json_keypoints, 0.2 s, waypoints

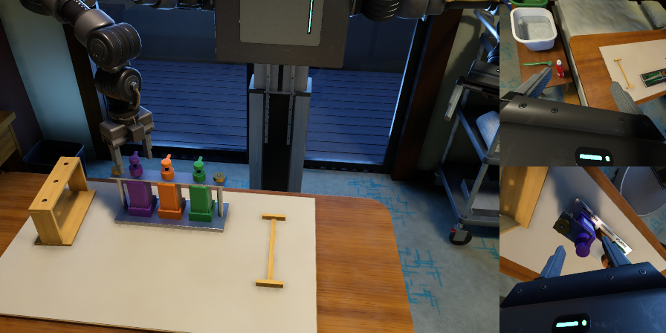R 481 -316 181, 0 0 -100, -80 60 0, 68. L 480 428 347, 69 -34 -64, -42 -91 3, 110. Base. Camera 1289 56 820, -79 -9 -61, -12 99 1
{"right": {"points": [481.3, -316.8, 301.3, 516.6, -342.8, 181.1, 445.7, -290.1, 181.4]}, "left": {"points": [396.6, 469.5, 423.2, 452.1, 369.6, 348.5, 507.0, 487.4, 344.9]}, "base": [0.0, 0.0, 0.000]}

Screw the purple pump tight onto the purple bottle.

{"right": {"points": [482.6, -316.4, 302.1, 525.9, -323.2, 182.0, 438.6, -309.2, 182.3]}, "left": {"points": [396.7, 469.5, 423.2, 452.2, 369.6, 348.6, 507.1, 487.4, 345.0]}, "base": [-0.1, 0.0, 0.000]}
